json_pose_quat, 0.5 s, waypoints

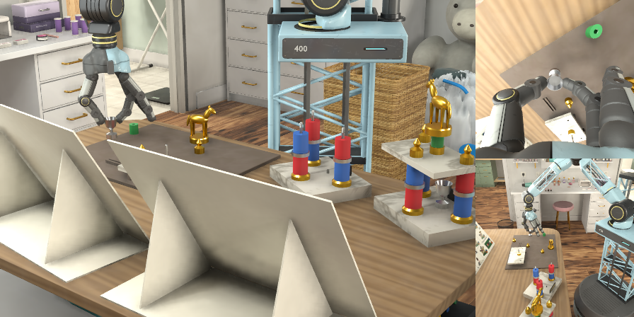R 488 -524 93, 0 0 -100, -43 90 0, 26, tips 0 -26 175, 30 102 174, 0 23 177, -30 98 175. Camera 2351 1 659, -94 -10 -34, -10 99 -2
{"arm": {"position": [0.488, -0.524, 0.093], "rotation": [0.000, 0.218, -0.976, 0.000], "gripper": 0.026, "thumb": [0.000, -0.026, 0.175], "index": [0.030, 0.102, 0.174], "middle": [0.000, 0.023, 0.177], "ring": [-0.030, 0.098, 0.175]}}

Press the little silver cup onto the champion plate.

{"arm": {"position": [0.499, -0.497, 0.121], "rotation": [0.000, 0.235, -0.972, 0.000], "gripper": 0.011, "thumb": [0.000, 0.010, 0.157], "index": [0.030, 0.108, 0.170], "middle": [0.000, -0.029, 0.146], "ring": [-0.030, 0.097, 0.176]}}
